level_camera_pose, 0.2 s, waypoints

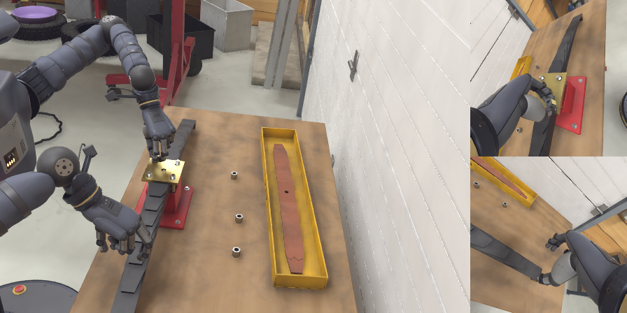R -169 691 715, 0 100 0, 100 0 -10, 61, tips 15 9 125, 24 85 126, 6 85 126, -10 40 66, -22 39 60. L -167 744 1152, 0 100 1, -57 -1 82, 11, tips 16 -34 124, 23 -59 125, 5 -60 125, -10 -43 56, -22 -42 51. Base. Camera 892, 5 53 85, 100 -8 0
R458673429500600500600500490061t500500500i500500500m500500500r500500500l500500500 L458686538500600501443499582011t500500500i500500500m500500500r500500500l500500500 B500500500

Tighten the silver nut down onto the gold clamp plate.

Ri500499500l501500499 L459686538500600501476499597001t498482493i498508498m501510496r500499500l501501501
